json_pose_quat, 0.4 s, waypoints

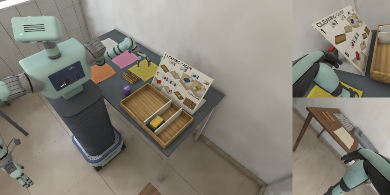R 363 -425 1003, 0 0 -100, 100 0 0, 81, tips 13 -10 103, 18 89 104, 3 90 105. L 137 543 958, 34 -27 -90, -66 -75 -2, 71, tips 13 3 104, 18 -81 105, 3 -81 105. Base. Camera 908 -164 1858, -45 43 -78, 69 72 0
{"right": {"position": [0.363, -0.425, 1.003], "rotation": [0.001, -0.707, -0.708, 0.000], "gripper": 0.081, "thumb": [0.013, -0.010, 0.103], "index": [0.018, 0.089, 0.104], "middle": [0.003, 0.090, 0.105]}, "left": {"position": [0.137, 0.543, 0.958], "rotation": [0.068, 0.911, -0.346, 0.211], "gripper": 0.071, "thumb": [0.013, 0.003, 0.104], "index": [0.018, -0.081, 0.105], "middle": [0.003, -0.081, 0.105]}, "base": [0.000, 0.000, 0.000]}

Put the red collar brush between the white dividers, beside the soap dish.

{"right": {"position": [0.364, -0.425, 1.003]}, "left": {"position": [0.110, 0.598, 0.953], "rotation": [0.064, 0.919, -0.250, 0.298], "gripper": 0.072, "index": [0.018, -0.082, 0.105], "middle": [0.003, -0.082, 0.105]}}
